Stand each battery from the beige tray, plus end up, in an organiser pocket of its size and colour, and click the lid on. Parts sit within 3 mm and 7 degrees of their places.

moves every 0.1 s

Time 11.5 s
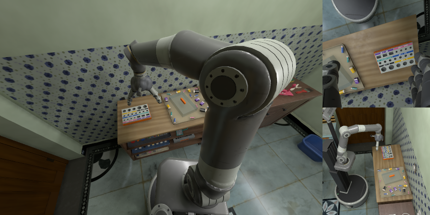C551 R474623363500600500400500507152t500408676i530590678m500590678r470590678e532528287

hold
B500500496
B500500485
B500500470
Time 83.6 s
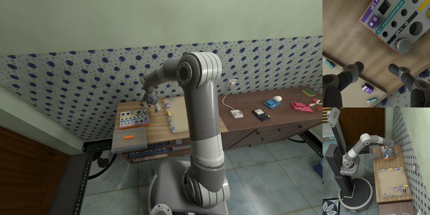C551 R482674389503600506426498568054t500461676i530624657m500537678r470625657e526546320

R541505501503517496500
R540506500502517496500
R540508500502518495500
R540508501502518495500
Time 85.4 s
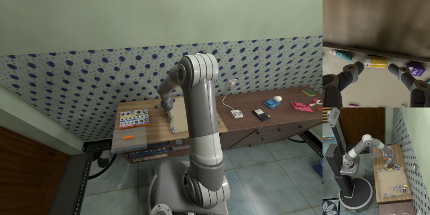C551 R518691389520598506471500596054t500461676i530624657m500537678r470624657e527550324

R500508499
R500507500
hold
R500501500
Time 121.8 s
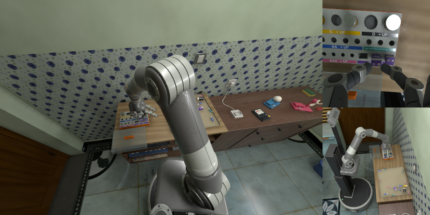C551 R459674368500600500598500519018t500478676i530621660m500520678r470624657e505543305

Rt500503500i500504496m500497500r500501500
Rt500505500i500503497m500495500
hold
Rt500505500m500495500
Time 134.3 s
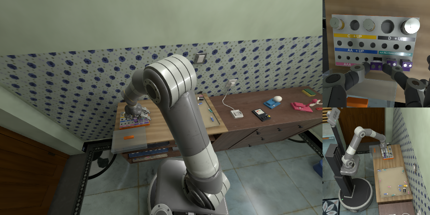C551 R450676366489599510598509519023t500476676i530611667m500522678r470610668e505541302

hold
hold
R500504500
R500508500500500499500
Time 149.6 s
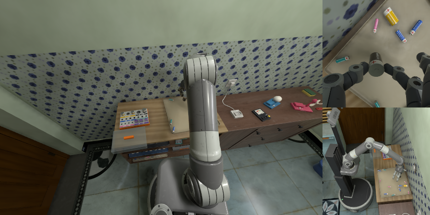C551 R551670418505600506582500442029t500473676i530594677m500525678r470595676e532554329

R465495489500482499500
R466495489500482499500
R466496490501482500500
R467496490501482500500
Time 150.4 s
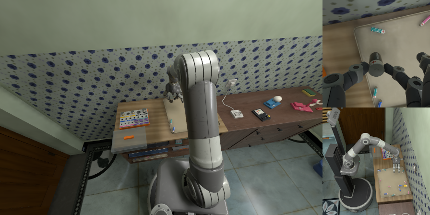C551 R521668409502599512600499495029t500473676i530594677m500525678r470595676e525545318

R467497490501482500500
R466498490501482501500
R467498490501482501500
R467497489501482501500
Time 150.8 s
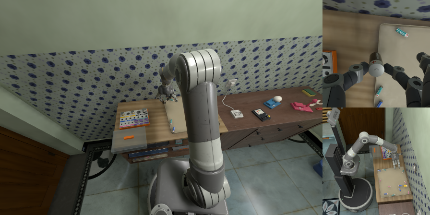C551 R506667405498599514597499523029t500473676i530594677m500525678r470595676e523543315

R466498490502482501500
R466499491502482500500
R467499490501482500500
R467498490501481501500
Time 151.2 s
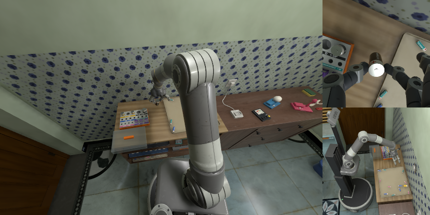C551 R491666401494599515587498549029t500473676i530594677m500525678r470595676e521542313

R467498490501482501500e501500501
R467499490501482501500
R467499490501482502500
R466499490501482502500
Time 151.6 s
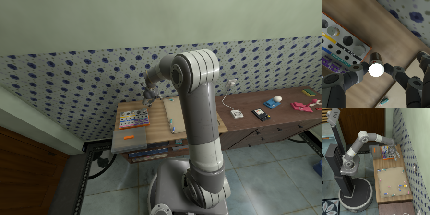C551 R476666396488598514569498572029t500473676i530594677m500525678r470595676e521542313

R467499491501482502500
R466499491501482501500
R467500490501482501500
R468505490501482502500
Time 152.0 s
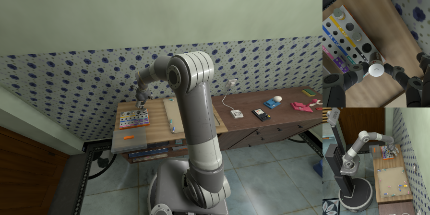C551 R460666392483598511547498588029t500473676i530594677m500525678r470595676e519544315

R473510492500485502500
R484517496500491501500
R494519499
R500512500
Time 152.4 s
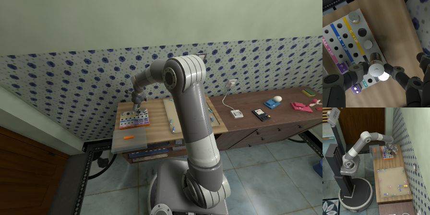C551 R452673390480598509533498594029t500473676i530594677m500525678r470595676e516549319

hold
hold
hold
R500503500500500498500
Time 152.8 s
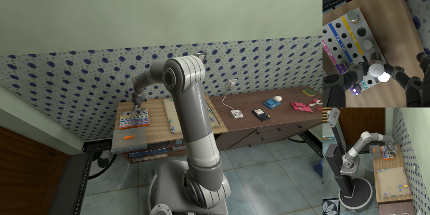C551 R452673390480598509533498594029t500473676i530594677m500525678r470595676e516549320

R501507500499500497500t500505499i500502499r500501499
R500508499499500496500i500503498m500492497r500503498
R500506500500500497500i500505498r500504498
R500505499500500498500t500505499i500505498m500492498r500505498
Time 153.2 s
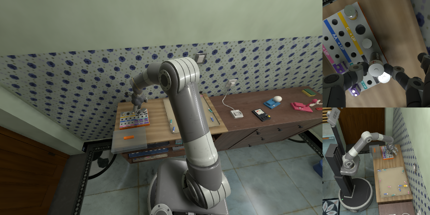C551 R453677390485599508533497594029t500472676i530597675m500525678r470597675e513551321

R501504499i500504498m500493498r500504498
R502502499i500503498r500503498
R504501499t500504499i500503498r500503498
R502503499
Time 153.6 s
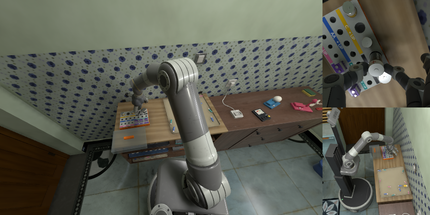C551 R454678389486599508533497594029t500472676i530602673m500525678r470602673e512551321

R499505500i500502499r500502499
R496505501i500502499r500502499
R495503502
R494502502
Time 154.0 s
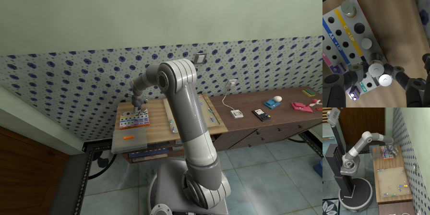C551 R452680390486599508533497594029t500472676i530604672m500525678r470604672e511553322

R494504502
R497509501
R500513500
R501510499
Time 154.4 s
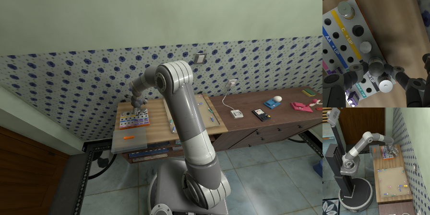C551 R451684390486599508533497594029t500472676i530604672m500525678r470604671e510555324

hold
hold
hold
hold
R500500500t500503499m500495499
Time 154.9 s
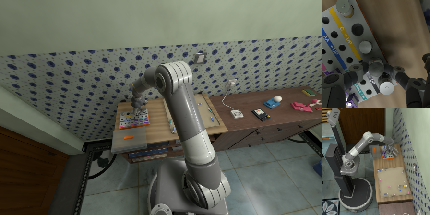C551 R451685390486599508533497594029t500472676i530604672m500525678r470604671e509556324

Rt500501500m500498500
Rt500499500m500501500
Rt500498500m500502500
Rt500497500m500502500
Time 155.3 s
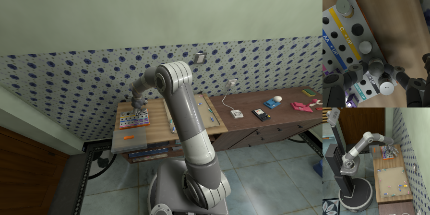C551 R451685390486599508533497594032t500471676i530604672m500526679r470604671e509556324

hold
Rt500499500i500503499r500503499
Ri500511493r500511493
R500498500i500514490r500514490
R500489500i500513490r500514490
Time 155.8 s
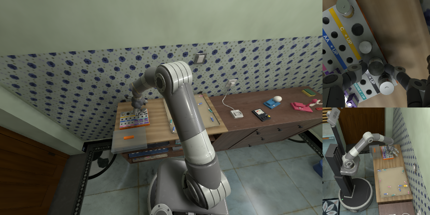C551 R451685390486599508533497594035t500469676i530613666m500527679r470613666e509556324

R502479500500499500500i500510492r500510492
R510476501499493499500i500506495r500506495
R519479503499487498500t500501499i500504496m500498499r500502498
R525488505499484498500t500505499i500501499m500494498r500503497
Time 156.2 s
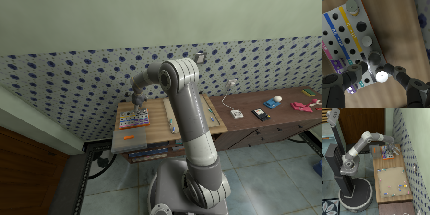C551 R455676391486599506523497597035t500469676i530623658m500527678r470621660e514551322

R525496504499483498500t500503500i500502499m500498500
R526500503499483498500t500503499i500500501m500495499
R525501503500482497500t500501500i500501500m500502501
R526500504500482497500r500503497
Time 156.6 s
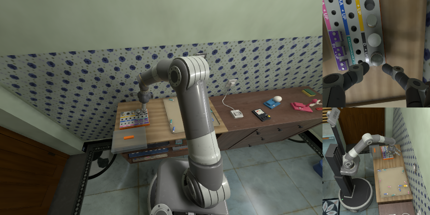C551 R466675392489599502496497600027t500473675i530625657m500523678r470620661e521551324

R526500504500483498500
R526500504500483498500m500501500
R526500504500483497500r500503497
R525500503500483497500
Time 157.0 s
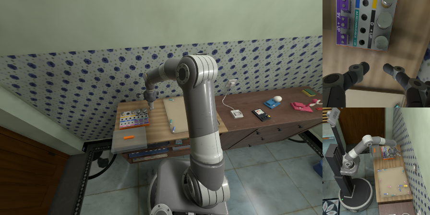C551 R476675394491600500473497596029t500473676i530625657m500525678r470619662e527550325

R526501503500482497500r500506494
R527500504501482498500r500507494
R527500504501483498500
R527500504501483497500r500505496
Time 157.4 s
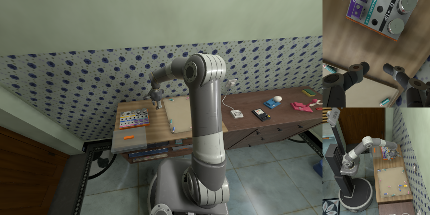C551 R489675396495600499445498583029t500473676i530625657m500525678r470622659e533550325

R528501505502483497500r500503497
R529501506502483498500r500501499
R531501507502482498500
R532501509502482498500
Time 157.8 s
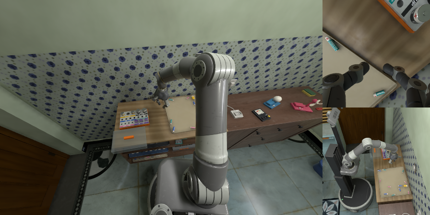C551 R502675398499600502424498565029t500473676i530625657m500525678r470625657e540549325

R534501509502483498500
R536502510503483498500
R538502513503483498500e521502500
R541503516503483498500e523504502
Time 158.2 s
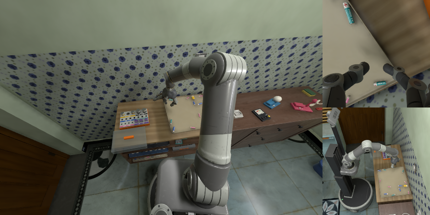C551 R518676403500600505409498542029t500473676i530625657m500525678r470625657e548549325

R544504518504484498500e524505501
R544505519505485498500e524506502
R545505521505486498500
R545504524504488499500
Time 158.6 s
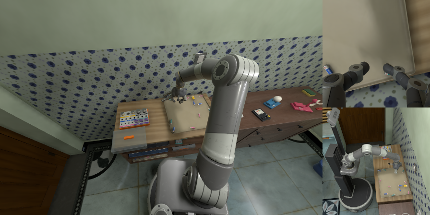C551 R538678412501599512402499519029t500473676i530625657m500525678r470625657e559552326

R545505525504490499500
R545506526505492499500
R543506526505492499500
R543505527505492499500
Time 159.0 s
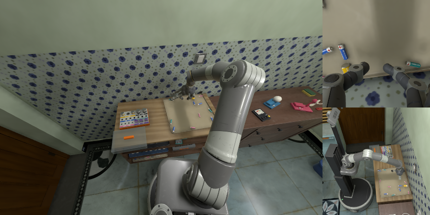C551 R557681424500598518400499505029t500473676i530625657m500525678r470625657e570559329

R544505527505493499500
R543506526505493500500
R538506523505493500500
R527509516503495500500
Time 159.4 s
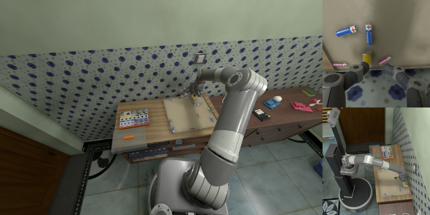C551 R576683435498597524400500493029t500473676i530625657m500525678r470625657e580569331

R514511509502497500500
R505508504
hold
hold
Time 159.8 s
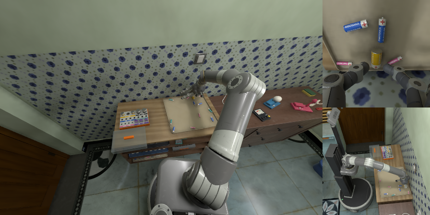C551 R580687437497597526400499491029t500473676i530625657m500525678r470625657e583573333

hold
hold
hold
R499500500
hold
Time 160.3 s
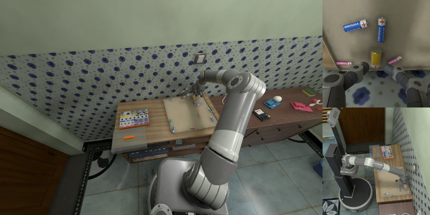C551 R579686438497597526400500491029t500473676i530625657m500525678r470625657e583573333

hold
hold
R500507500
R500514500
R500515500
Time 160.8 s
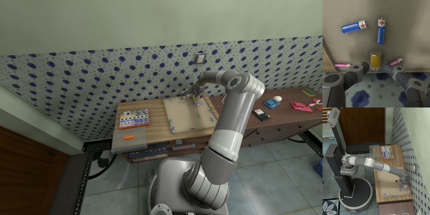C551 R579690438497597526400500491029t500473676i530625657m500525678r470625657e583574334

R501511500
R501508500
R500507500
R500505500
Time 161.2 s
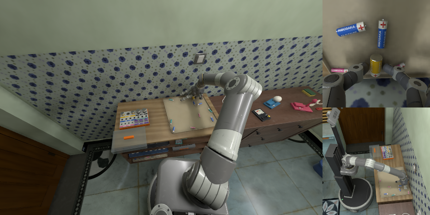C551 R580693438497597526400500491029t500473676i530625657m500525678r470625657e583576335

hold
hold
Rt500504500m500496500
Rm500495500
Rt500504500m500495500
